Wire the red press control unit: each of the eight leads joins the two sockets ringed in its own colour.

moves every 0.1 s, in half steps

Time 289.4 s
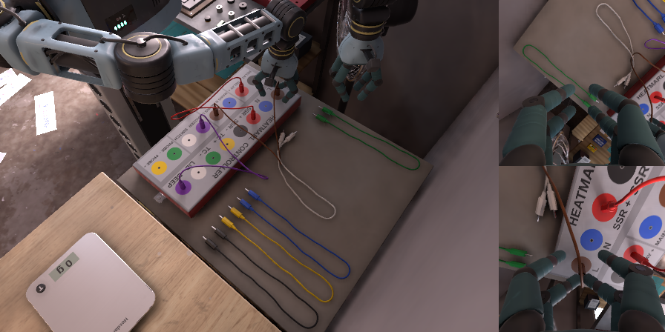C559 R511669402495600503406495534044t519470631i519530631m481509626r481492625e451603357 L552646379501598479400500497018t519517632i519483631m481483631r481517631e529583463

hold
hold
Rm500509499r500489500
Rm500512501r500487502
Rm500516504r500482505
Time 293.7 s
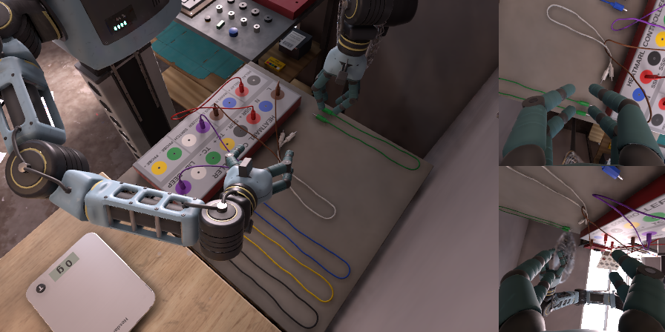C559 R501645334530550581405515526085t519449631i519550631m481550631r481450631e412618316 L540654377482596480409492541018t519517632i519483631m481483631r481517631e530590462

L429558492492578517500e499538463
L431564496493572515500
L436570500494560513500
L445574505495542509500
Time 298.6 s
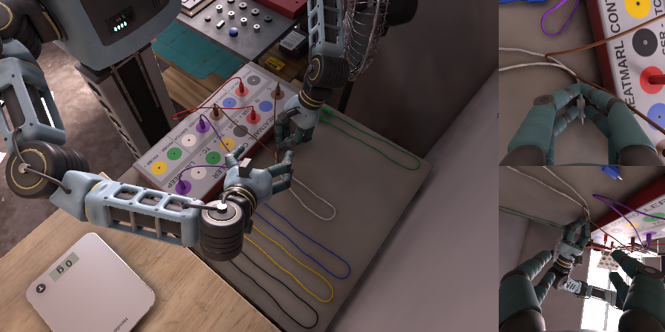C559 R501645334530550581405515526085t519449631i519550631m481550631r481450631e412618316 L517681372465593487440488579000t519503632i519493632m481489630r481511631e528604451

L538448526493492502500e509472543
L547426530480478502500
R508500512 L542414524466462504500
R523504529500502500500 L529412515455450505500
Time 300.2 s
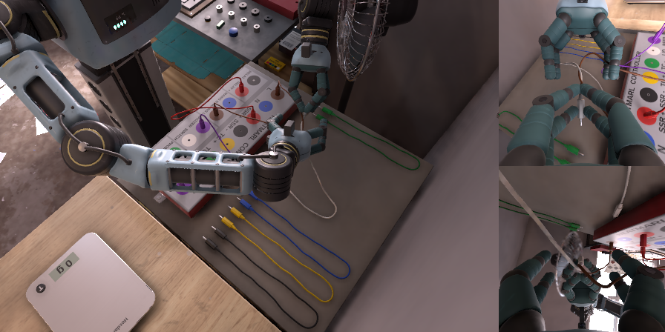C559 R522655361532550580405515529085t519449631i519550631m481550631r481450631e429622329 L526653374488566426406515529000t519503632i519492632m481487631r481510631e526599490

Lt500491496i500515494m500509497r500491496
Lt500490495i500516492m500511495r500490495
Lt500489495i500518492m500512495r500488495
L496500499t500488494i500519490m500513494r500488494
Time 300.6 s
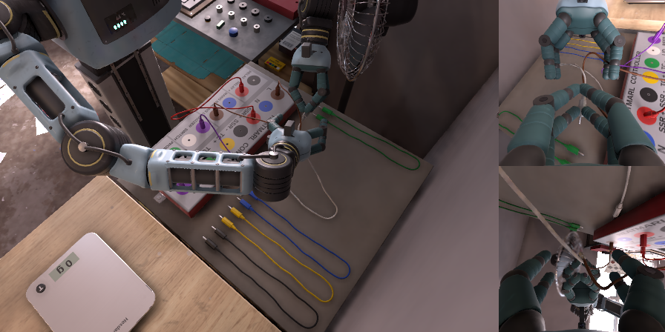C559 R522655361532550580405515529085t519449631i519550631m481550631r481450631e429622329 L526653375487566426406515529000t519503632i519492633m481490630r481507629e526599490

Li500519491m500510496r500490496
Li500520490m500509496r500492496
Lt499487493i500521489m500510495r500491495
Lt499494496i500515493m500505498r500496498
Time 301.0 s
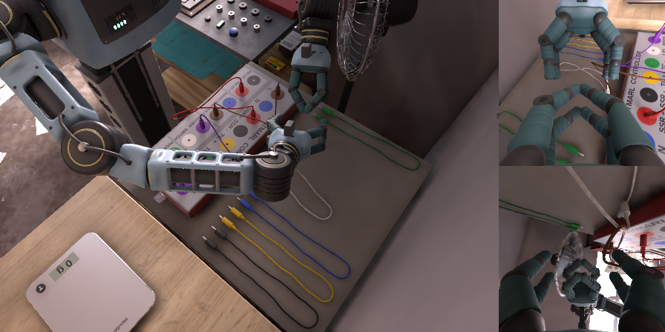C559 R522655361532550580405515529085t519449631i519550631m481550631r481450631e429622329 L526653374487566426406515529000t519502632i519492633m481493629r481504628e526599490

Lt500499498i500508496m500498501r500502501
Lt500499498r500502501
Lt500499498i500507496
Li500506497
R498502499
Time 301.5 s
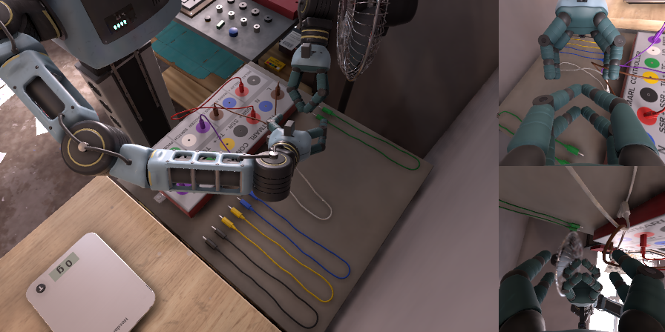C559 R522655361532550580405515529085t519449631i519550631m481550631r481450631e429622329 L526653374487566426406515529000t519506631i519493631m481491630r481506629e526599490

R501512496
R505522491
R507532488
R511538486 Lt500498499
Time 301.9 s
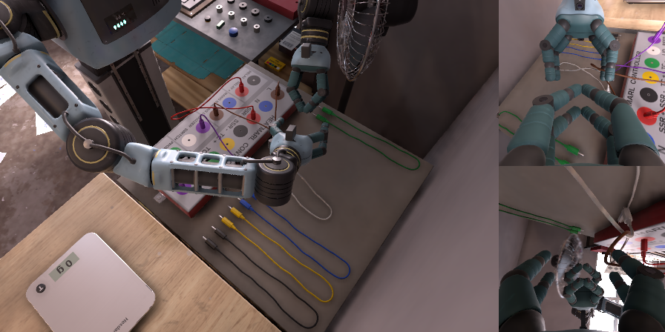C559 R523658359532550581405515529085t519449631i519550631m481550631r481450631e431622331 L526653374487566426406515529000t519506631i519493631m481491630r481506629e526599490

R512542484 Lm500501500
R511542483 Li500505498
R509540482e556482565
R501534480e554476567 Le501496496
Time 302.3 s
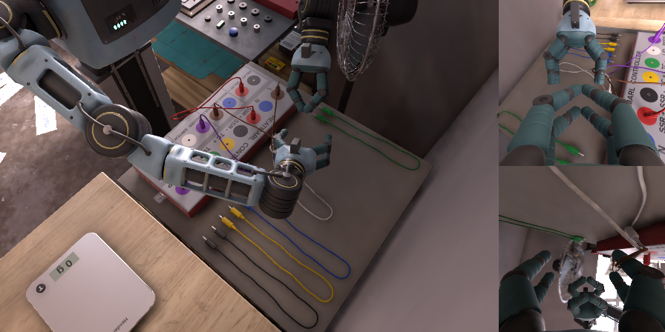C559 R526664357532549581405515529085t519449631i519550631m481550631r481450631e438621338 L526653374488566426406515529000t519506631i519493631m481491630r481507629e526599490

R489526476e536480544 Lr500499500
R477516468497502500500e511494512
R472508462
R468502459 Li500504498
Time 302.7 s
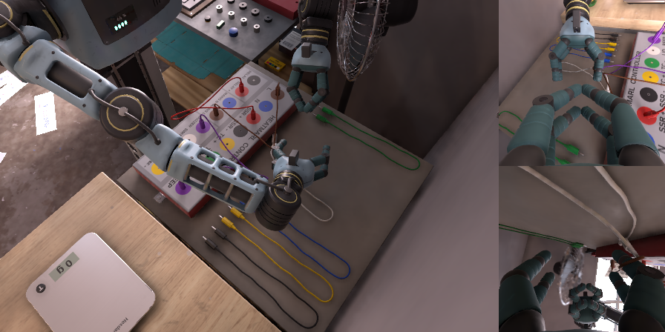C559 R525669352533550580405515529085t519449631i519550631m481550631r481450631e442619343 L526653375487566426406515529000t519506631i519493631m481491630r481506630e526598489

R466496460e478510467
R466478460e458514446 Lt500498499
R466454463e442510428
R463434463
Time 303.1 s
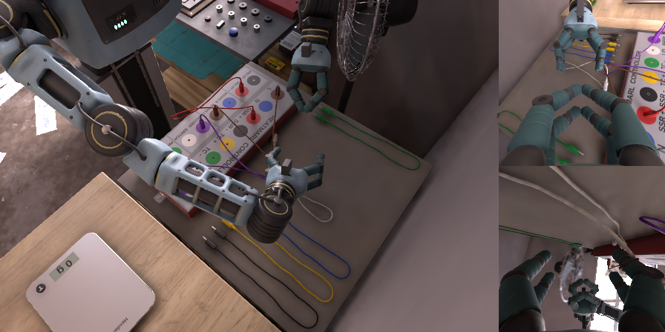C559 R521667346533550580406515530085t519449631i519550631m481550631r481450631e435621335 L526653375487566426406515529000t519506631i519493631m481491630r481506630e526598489

R462422464
R465422464 Li500504498
R471432466i500501499
R475448470
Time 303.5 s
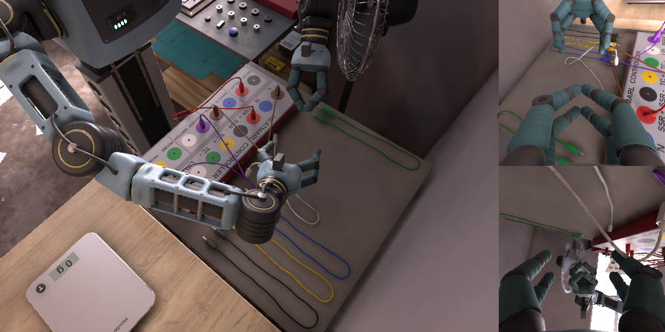C559 R516655342535550579406515531084t519449631i519550632m481550631r481450631e426620325 L526653375488565425406515529000t519506631i519493631m481491630r481506630e527598489

R482468475
hold
Lt500499499
Ri500501498
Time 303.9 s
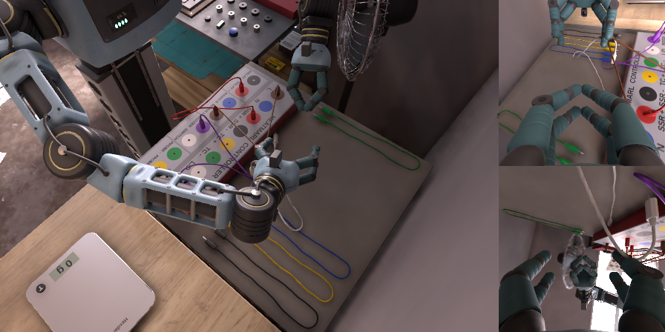C559 R516651342536549580407515532085t519449631i519551632m481550631r481450631e424619324 L526653375487565425406515529000t519506631i519493631m481491630r481506630e527598489

hold
Lt500498499
hold
Ri500499499
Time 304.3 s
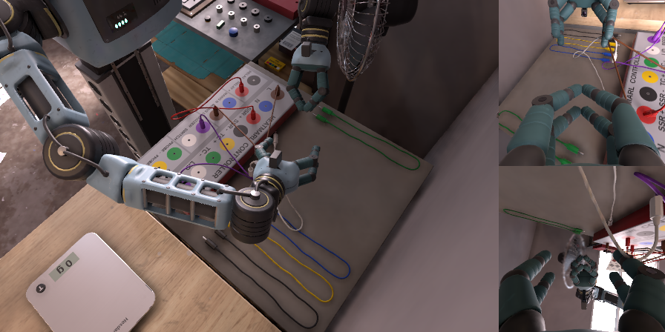C559 R516651342536549580407515533086t519449631i519552631m481550631r481450631e424620323 L526653375487565425406515529000t519507630i519494631m481491630r481506630e527598489

R488496480 L495498496
R489496501 L498484512t500501500i500500499m500499500r500501500
R487498528 L502466532t500508501i500493500m500495501r500506501
R493488551490488502500i500499499 L514450552510488503500t500513500i500487500m500493501r500510501
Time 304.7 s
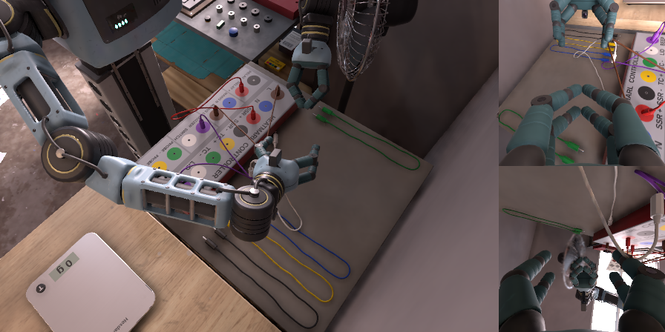C559 R516651342536549580407515533085t519449631i519551631m481550631r481450631e422620323 L527652376487566426406515529000t519508630i519493631m481491630r481507630e526597491

R500476567482484503500 L527444562522470507500t500511500m500493501r500509501
R513470577470482502500 L538454558534454512500t500506500
R525476581462480503500i500501500 L545470546544442515500i500497500
R533488575455478502500 L549486529549436516500t500499500
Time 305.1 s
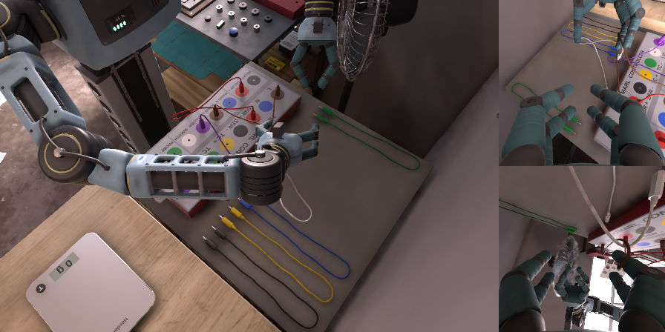C559 R516649352530558576405517524085t519449631i519550630m481550631r481450631e425617323 L531644385496574433401508515022t519519631i519481631m481484631r481516631e523594497

R534502563453478504500i500501501 L552494518552432516500i500501500
R531514551452478503500i500500501 L552498516552430516500
R527522540453480501500 L549498516552432516500
R521526532453480501500 L542498515547438515500e518464417
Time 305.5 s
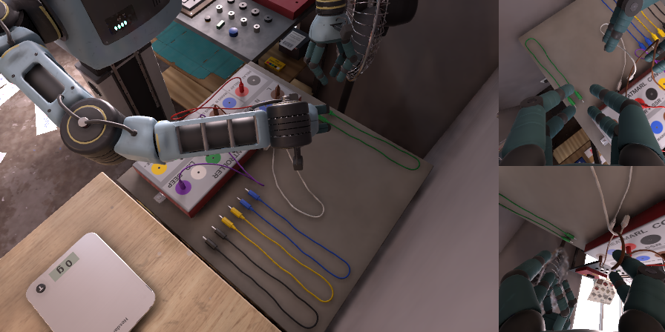C559 R523651363519578559402520505085t519449631i519551631m481550631r481450631e435610330 L541644390509592461404498473021t519518631i519482631m481483631r481517631e527589487

R514530524453480501500 L536498513540448511500i500501500
R509534517452480502500 L524498509528464507500t500499500
R503536512452480502500
R499538507450480501500
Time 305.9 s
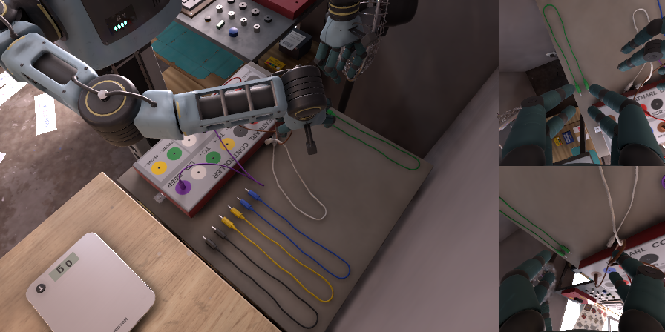C559 R525657366512592538402518488085t519449631i519550631m481550631r481450631e442605337 L547644392510598481413500451019t519518631i519482631m481483631r481517631e528585478

R496540505453478501500
R494540501453478501500
R493542499453480501500
R494544498453480501500
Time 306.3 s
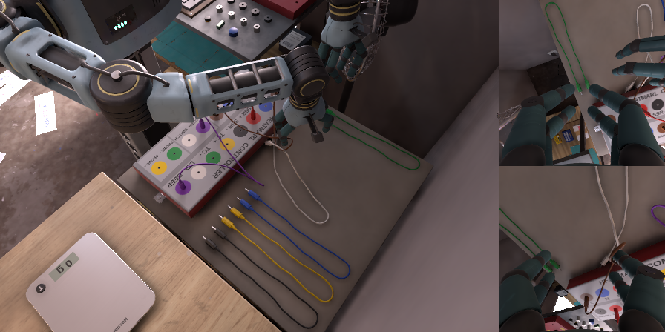C559 R525663366508598516404512474085t519449631i519550631m481550631r481450631e445604343 L547644393510598482413500450019t519517631i519483631m481483631r481517631e528585478

R495546496455482502500
R498548493460482502500
R500550490466484501500
R502548488474488500500
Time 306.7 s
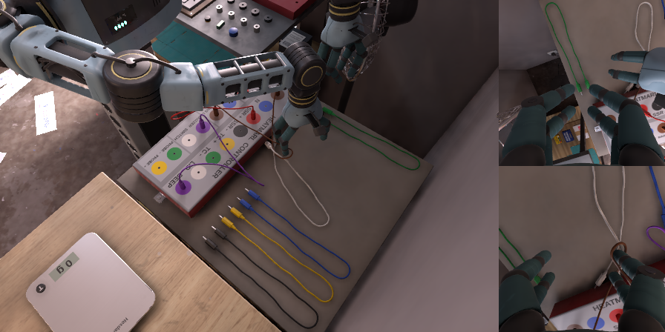C559 R525671365507599492408503462085t519449631i519551631m481550631r481450631e448604349 L547644392511598482413500450019t519517631i519483631m481483631r481517631e528585478

R503544490
R503532493
hold
hold
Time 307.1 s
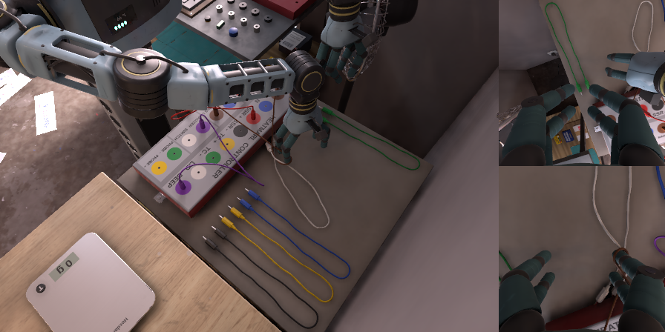C559 R526678363507598484409500458085t519449631i519551631m481550631r481450631e449607352 L547644392511598482413500451019t519517631i519483631m481483631r481517631e528585478

hold
hold
Ri500504501
Ri500506501
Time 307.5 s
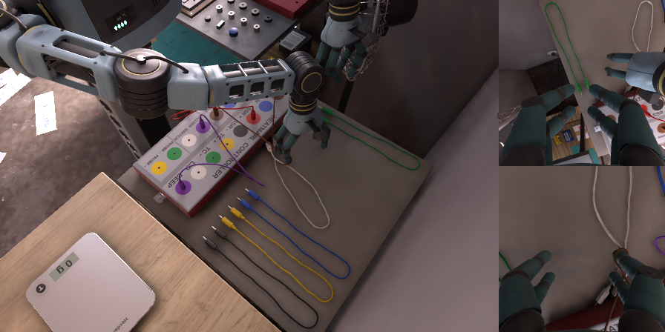C559 R526678363507598484409500458086t519449631i519552631m481550631r481450631e449607352 L547644392511598482413500451019t519517631i519483631m481483631r481517631e528585478

Ri500506500
Ri500507500
Ri500507499
Ri500507499
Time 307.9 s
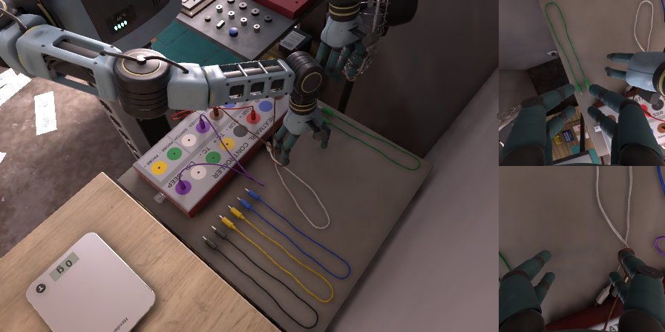C559 R526678363507598484409500458095t519449631i519560632m481550631r481450631e449607352 L547644392511598482413500451019t519517631i519483631m481483631r481517631e528585478

Ri500507499
Ri500507498
Ri500506498
hold
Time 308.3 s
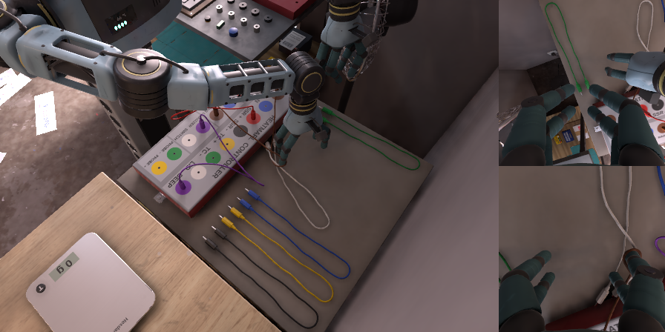C559 R526678363507598484409500458103t519449631i519568630m481550631r481450631e449607352 L547644392511598482413500451019t519517631i519483631m481483631r481517631e528585478

Ri500503499
hold
hold
hold
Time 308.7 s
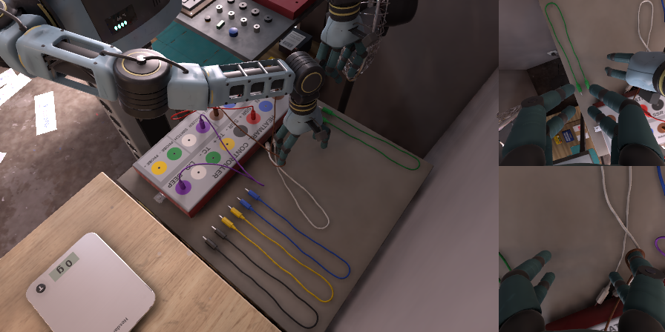C559 R526678363507598484409500458105t519449631i519571629m481550631r481450631e449607352 L547644392511598482413500451019t519517631i519483631m481483631r481517631e528585478

R492494504504500501500
R488486506509500505500
R484478507513500506500
R483470509515500507500
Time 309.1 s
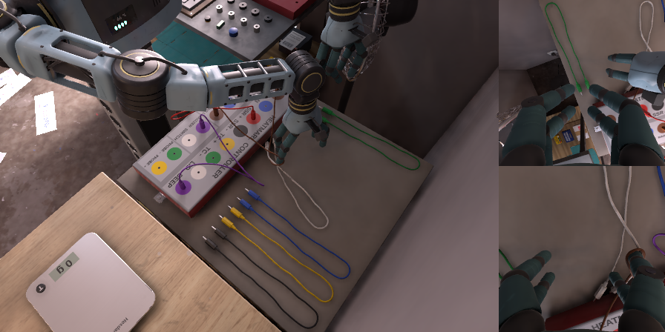C559 R525677364506599488409500458106t519449631i519571629m481550631r481450631e449607351 L547644392511598482413500451019t519517631i519483631m481483631r481517631e528585478

R481462508515500507500
R482454506515500507500
R483446505
R486446502
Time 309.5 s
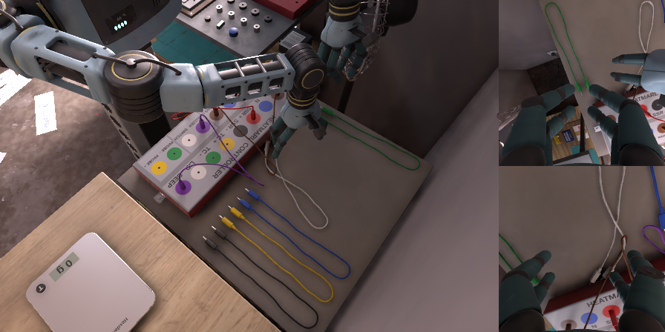C559 R522670365502600496409500458106t519449631i519571629m481550631r481450631e448604348 L547644392511598482413500451019t519517631i519483631m481483631r481517631e528585478

R490458500
hold
hold
hold
